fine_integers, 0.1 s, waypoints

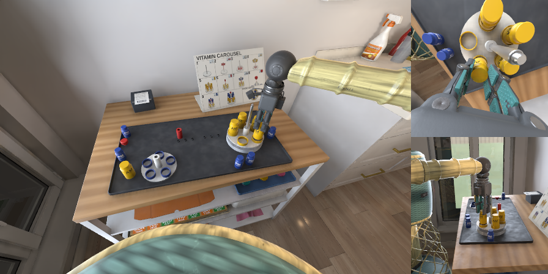R 676 -53 939, 0 0 -100, 98 -21 0, 31. Camera 128 23 1373, 67 20 -71, 29 -96 0
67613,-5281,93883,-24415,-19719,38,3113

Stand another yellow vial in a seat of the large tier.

67688,-5265,92576,-24332,-19787,10,2225
